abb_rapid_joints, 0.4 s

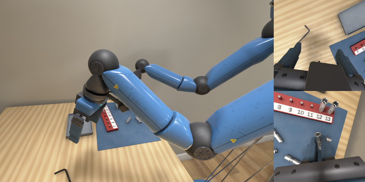R joints -11 34 73 11 -82 121, 704 -56 63, 38 27 -89, 89 -38 27, 15. L joints 10 33 96 0 -111 -5, 637 314 154, 29 5 -96, 9 -100 -3, 94. Torso joints 621. Camera 363 607 470, 32 -85 -42, -92 -39 8
T_ROB_R: MoveAbsJ [-10.6,34.0,73.1,11.1,-81.7,121.4], vmax, fine, tool0;
T_ROB_R: g_MoveTo 14.9;
T_ROB_L: MoveAbsJ [10.0,32.9,95.6,0.0,-111.3,-4.9], vmax, fine, tool0;
T_ROB_L: g_MoveTo 94.0;
Set_torso [621.2];

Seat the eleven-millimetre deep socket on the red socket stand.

T_ROB_R: MoveAbsJ [-11.8,28.9,77.5,16.3,-68.8,131.9], vmax, fine, tool0;
T_ROB_R: g_MoveTo 0.0;
